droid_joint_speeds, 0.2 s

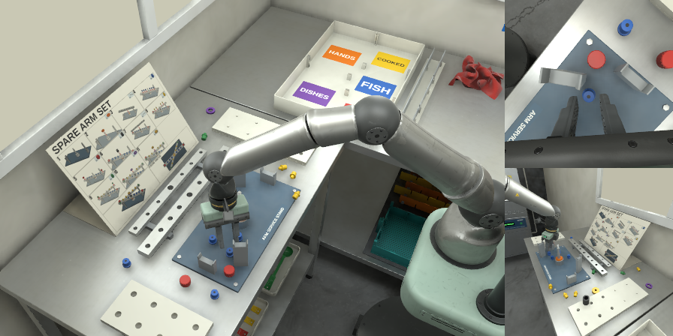R joints -24 46 0 77 16 63 -119, 567 297 61, -18 18 -97, 71 71 0, 28. Torso joints 483. Camera 181 891 1089, 32 -60 -73, -88 -48 0

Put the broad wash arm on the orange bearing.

[-0.01, 0.08, 0.03, 0.08, 0.00, -0.16, -0.01, 0.75, 0.000]
